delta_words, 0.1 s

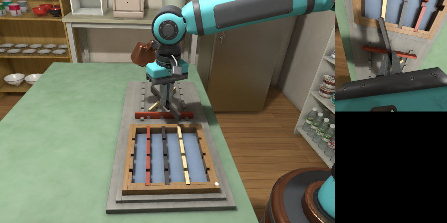R 8 373 652, -1 100 3, -88 1 -47, 7. Camera 1264, 2 53 85, 100 -4 0

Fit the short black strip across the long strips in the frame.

R right 8 down 5 near 67 ccw 36 close 7
